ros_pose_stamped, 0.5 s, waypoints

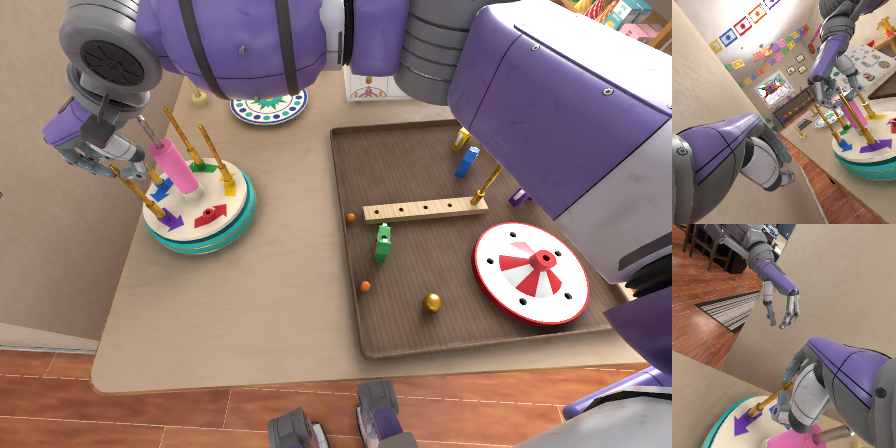R 518 192 903, 6 8 -100, 39 92 10, 3, tips 18 31 106, 19 55 108, 7 44 64, -10 42 57. L 518 362 909, 43 -24 -87, -76 42 -50, 10, tips 15 -34 125, 21 -60 126, 4 -59 125, -12 -60 122. Base. Head -18 59. Camera 174 -21 1205, 48 -16 -86, -31 -95 0
right_pose: {position: {x: 0.5178, y: 0.1919, z: 0.9029}, orientation: {x: 0.198, y: 0.979, z: 0.045, w: 0.021}}
right_gripper: {position: 0.0034}
right_thumb: {thumb_x: 0.0178, thumb_y: 0.0315, thumb_z: 0.1062}
right_index: {index_x: 0.0191, index_y: 0.0554, index_z: 0.1078}
right_middle: {middle_x: 0.0068, middle_y: 0.0443, middle_z: 0.0642}
right_ring: {ring_x: -0.0097, ring_y: 0.0420, ring_z: 0.0569}
left_pose: {position: {x: 0.5185, y: 0.3622, z: 0.9088}, orientation: {x: -0.488, y: 0.834, z: -0.222, w: 0.130}}
left_gripper: {position: 0.0102}
left_thumb: {thumb_x: 0.0147, thumb_y: -0.0342, thumb_z: 0.1245}
left_index: {index_x: 0.0210, index_y: -0.0595, index_z: 0.1257}
left_middle: {middle_x: 0.0041, middle_y: -0.0593, middle_z: 0.1250}
left_ring: {ring_x: -0.0124, ring_y: -0.0603, ring_z: 0.1217}
base: {forward: 0.0000, left: 0.0000, turn_left: 0.000}
head: {pan: -0.318, tilt: 1.036}

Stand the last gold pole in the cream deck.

right_pose: {position: {x: 0.5179, y: 0.1919, z: 0.9129}, orientation: {x: 0.198, y: 0.979, z: 0.045, w: 0.021}}
right_gripper: {position: 0.0153}
right_thumb: {thumb_x: 0.0173, thumb_y: 0.0261, thumb_z: 0.1062}
right_index: {index_x: 0.0173, index_y: 0.0687, index_z: 0.1077}
right_middle: {middle_x: 0.0058, middle_y: 0.0437, middle_z: 0.0733}
right_ring: {ring_x: -0.0097, ring_y: 0.0399, ring_z: 0.0652}
left_gripper: {position: 0.0105}
left_thumb: {thumb_x: 0.0146, thumb_y: -0.0339, thumb_z: 0.1243}
left_index: {index_x: 0.0210, index_y: -0.0597, index_z: 0.1257}
left_middle: {middle_x: 0.0041, middle_y: -0.0596, middle_z: 0.1250}
left_ring: {ring_x: -0.0125, ring_y: -0.0607, ring_z: 0.1218}
base: {forward: -0.0001, left: -0.0001, turn_left: 0.000}
